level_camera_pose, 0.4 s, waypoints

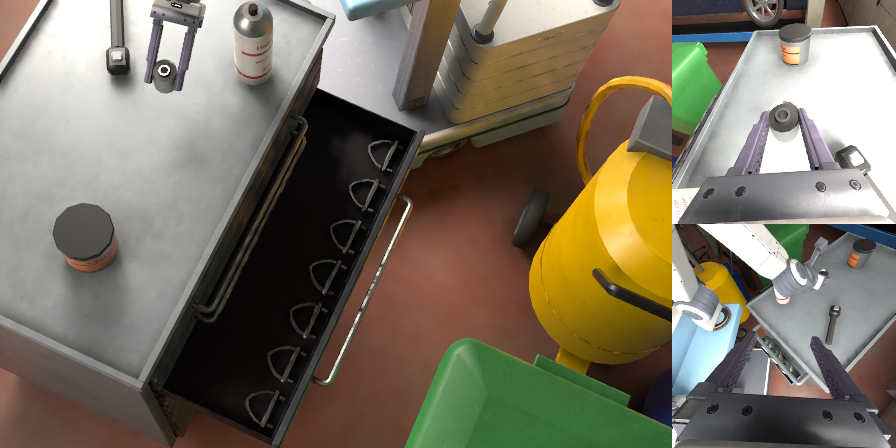R -195 1464 1191, 37 67 -64, -92 17 -35, 80. L -180 1644 833, -20 56 -81, -97 1 25, 40. Camera 1999, 6 94 33, 100 -7 0
R451866548537567436408517465080 L455911458480556419403501525040

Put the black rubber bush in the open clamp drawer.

L455909455482556419403502523031
